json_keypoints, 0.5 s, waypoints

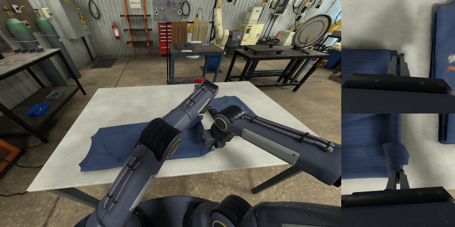R 326 -223 867, 19 -2 -98, 3 -100 3, 8. L 546 -220 868, 35 -2 -94, 3 -100 3, 7. Base. Camera 54 -10 1338, 73 -7 -68, -10 -99 0
{"right": {"points": [302.7, -219.7, 984.5, 325.1, -208.7, 866.3, 326.0, -236.7, 867.2]}, "left": {"points": [503.5, -217.7, 980.1, 545.9, -233.4, 868.1, 545.1, -206.5, 867.3]}, "base": [0.0, 0.0, 0.000]}

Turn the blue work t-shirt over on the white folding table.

{"right": {"points": [290.3, -81.0, 1114.8, 320.0, -86.7, 997.9, 320.9, -113.4, 1002.6]}, "left": {"points": [495.1, -79.8, 1110.4, 541.0, -109.5, 1002.9, 540.2, -85.8, 998.7]}, "base": [0.0, 0.4, 0.000]}
